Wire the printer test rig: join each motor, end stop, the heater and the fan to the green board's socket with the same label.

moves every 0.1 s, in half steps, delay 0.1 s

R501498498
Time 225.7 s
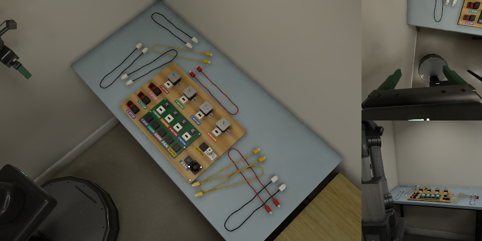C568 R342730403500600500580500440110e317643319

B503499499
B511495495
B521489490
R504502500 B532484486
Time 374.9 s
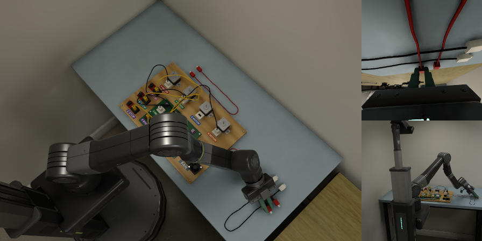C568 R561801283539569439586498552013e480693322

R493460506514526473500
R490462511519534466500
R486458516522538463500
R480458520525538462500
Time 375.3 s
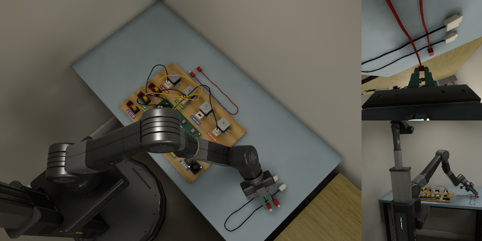C568 R560792285540568439591475532013e476686323

R475462523525538462500
R470464530525540462500
R467468537526540463500
R461472543528538463500
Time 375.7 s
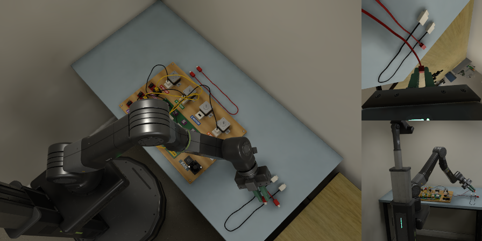C568 R554784291542568440584446498013e470678325

R455474547528538463500
R449476552528538465500
R445480559529538466500
R441486563531540467500
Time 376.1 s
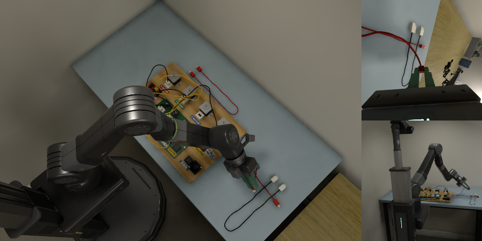C568 R544779302543569442562430464013e462671330

R437488567531540467500
R434492570531538467500
R432496571531538467500
R433500571533538467500
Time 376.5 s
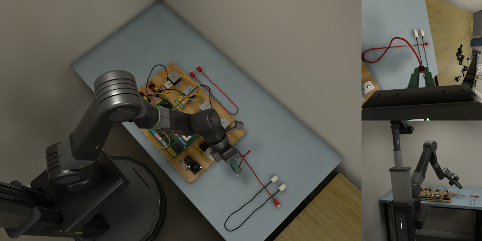C568 R531778317545571446529431434013e453664337

R436502570533540467500
R437508567533540469500
R441512563532540471500
R448516555532542471500
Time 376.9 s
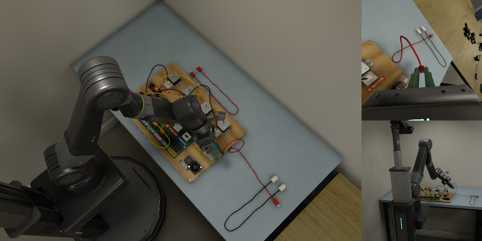C568 R517779331547573450492447416013e445660344

R454518549532542471500
R462522539530544470500
R467524533529544472500
R474526525529544472500
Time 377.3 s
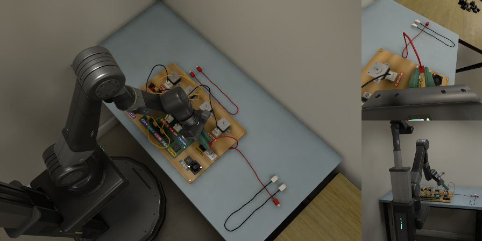C568 R508783342547574451455472415013e441660351

R479528518527544474500
R485526512522540476500
R491524507517532483500
R494526504510520491500
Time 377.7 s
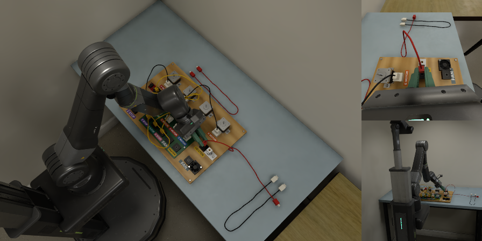C568 R504789345545574450428497431013e443663357

R495526502503508499500
R496516501
hold
hold
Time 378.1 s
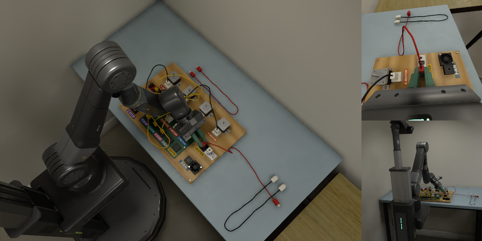C568 R504794346543575449424500435013e446667360

hold
R501504498
R501508498
R498508499
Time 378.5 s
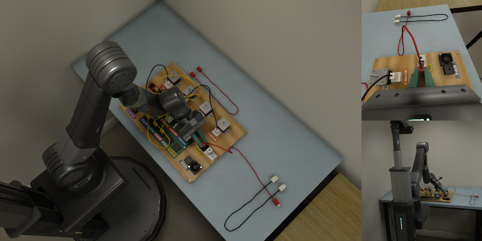C568 R504794346543575449424500435013e446667360

R498508499
R498510499
R498512499
R498516499
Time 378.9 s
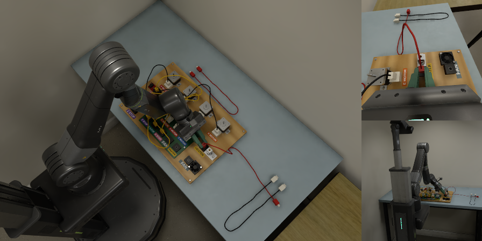C568 R504796346544574449424500435013e448668360

R498520499
hold
R498512499
hold
hold
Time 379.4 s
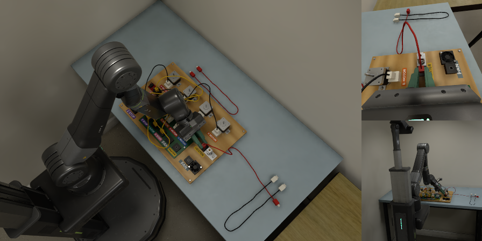C568 R504797346544574449424501435013e449670361

R498504499
R498498499
R498496499
hold
hold
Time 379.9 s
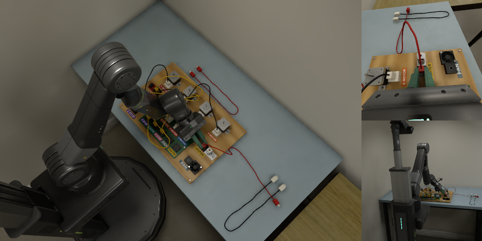C568 R504797346543575450424500435013e449669361

R498496499500500500514
hold
hold
hold
R497490501501500498500
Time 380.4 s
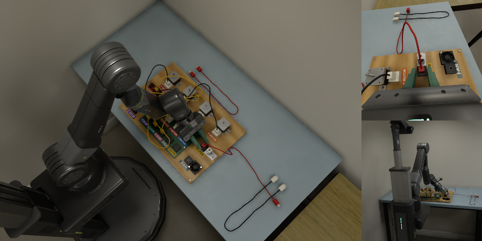C568 R504797346543575450424500435027e449669360

R496470505506502496500
R496456505514512497500
R500450500522524499500
R513454494530534500500
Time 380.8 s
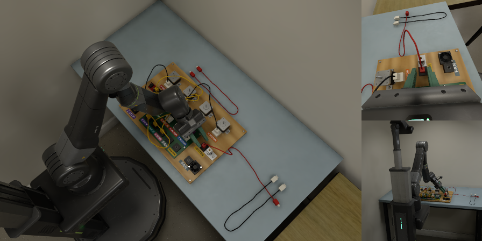C568 R503790346542577452420506440027e444665358

R526460486536542500500
R538466478539544499504
R546472472539544497500
R555478465539544497500
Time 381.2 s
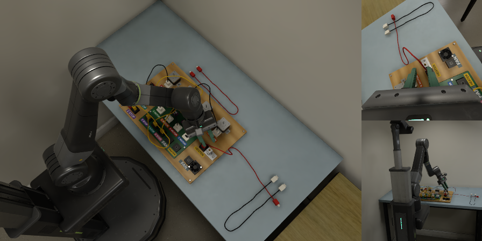C568 R510782343529589464406519470027e440659350

R564484459540542495500
R572488456541540494500
R577492454541540492500
R582496449544540491500
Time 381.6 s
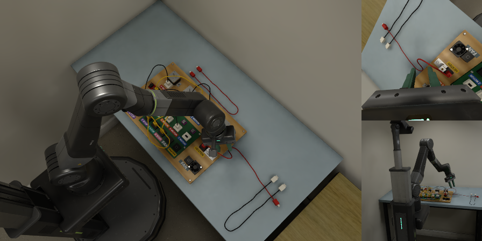C568 R525779334524596485404525508031e444659340

R588498447545538489500
R590504446543536486500
R589508448544534484500
R587514449547532483500
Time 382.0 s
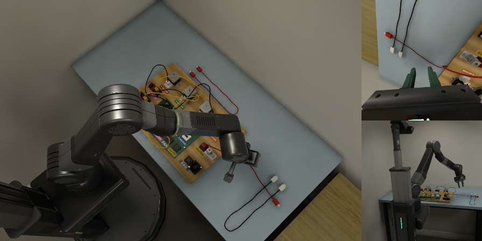C568 R545780323531595509413524543031e454664328

R584520452547532481500
R573530458547532481500
R561538467547530483500
R545542476544528484500
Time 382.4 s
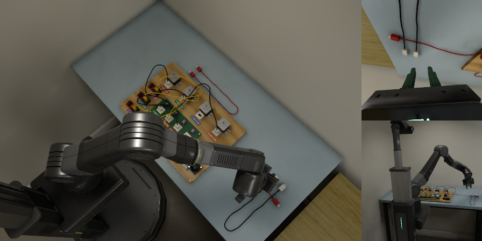C568 R563786313547582532429514569031e466674315

R528542487536524488500
R512540496525516494500
R502538501513508500500
R498526499
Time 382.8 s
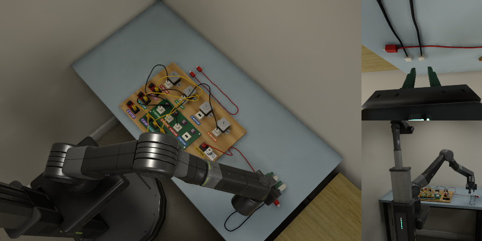C568 R569795310558570541441501581031e473684306

R497512501
hold
hold
hold
R500514506501498498500
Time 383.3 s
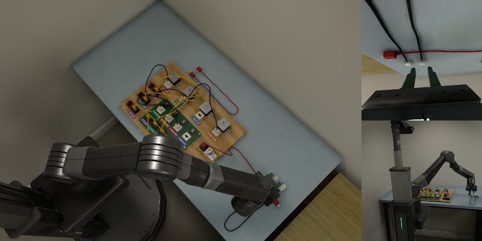C568 R569798310558570541442500581031e475686305

R503528510
R502530507503498499500
R501518504
hold
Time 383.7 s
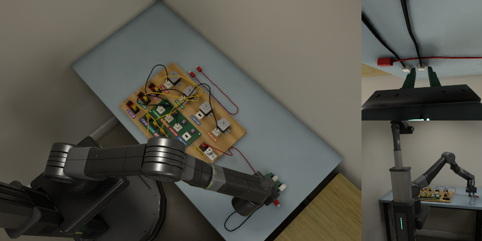C568 R570803311558569543440500580031e477690305

hold
R497498501500500500469
hold
R498498499
hold
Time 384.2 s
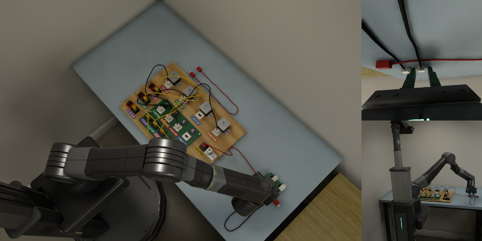C568 R570804312558569543440500580031e478691305

hold
hold
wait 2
R491476497499500497500
R484456492496498494500
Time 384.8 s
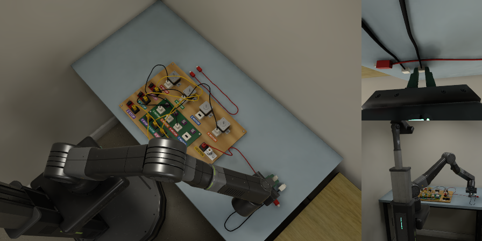C568 R570804311558569543440500580016e478691305

R473450486488490487500
R462454482478478479500
R444452478470472472500
R427448473464468470500
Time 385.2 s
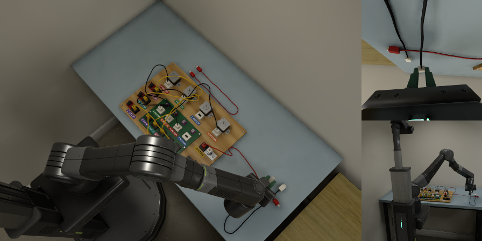C568 R563793308562567541433517572016e471682303

R413452475459466472500
R407458481458466474500
R401464491458466474500
R400468500458466476500
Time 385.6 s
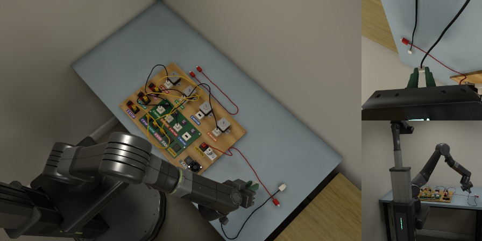C568 R545784303566565537426550545016e458669301

R402474511457466478500
R407478521458464480500
R412482532458462480500
R417486540460460481500
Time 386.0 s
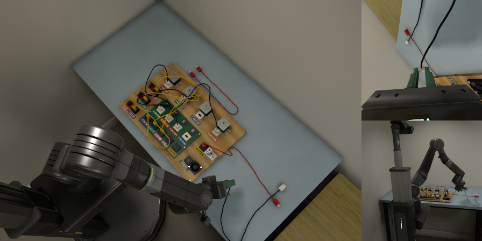C568 R524778306568565534429571506016e444658302

R425492547460460481500
R431494554462460482500
R438496558462458482500
R444500560461456484500
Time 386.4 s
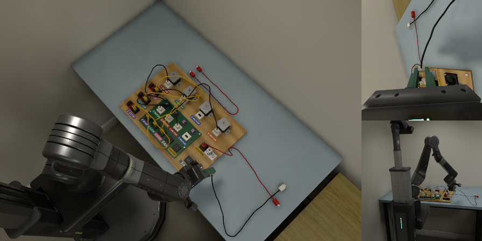C568 R508777316567565535444575465016e434652306

R452504561463456484500
R456504563466456483500
R460506562466454481500
R465508562466454481500
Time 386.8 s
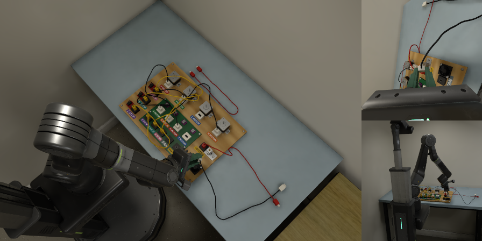C568 R498777329564567538471567431016e429649311

R470510559466456481500
R473512556466456481500
R476516555468454482500
R479518552468454482500
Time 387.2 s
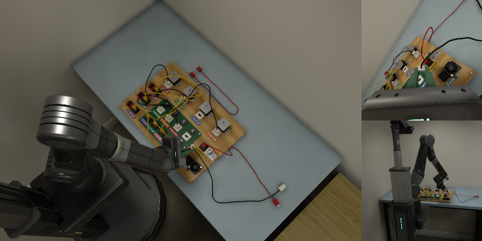C568 R492780342560568542506548413016e430649316

R481518546466454481500
R483520541467456479500
R487524536467456479500
R489526530467456479500
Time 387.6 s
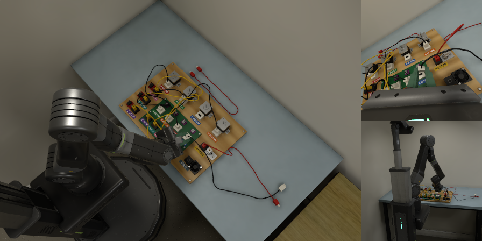C568 R488785352556571544541522412016e434651320

R492524523470462483500
R493524512477470487500
R495526509485482495500
R495528507493492502500
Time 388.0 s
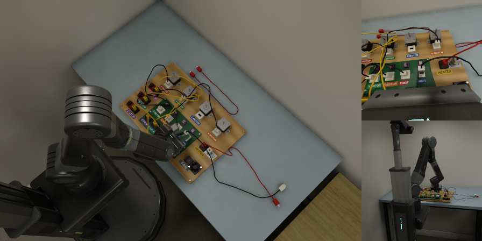C568 R487790356552573544564500423016e440654323

R497518503499498504500
hold
hold
hold
R500502500
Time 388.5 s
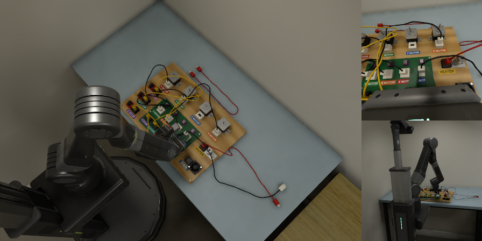C568 R486794356550575543566500424016e444656324

R500508500498502499500
R500510500
R498508499
R498510499
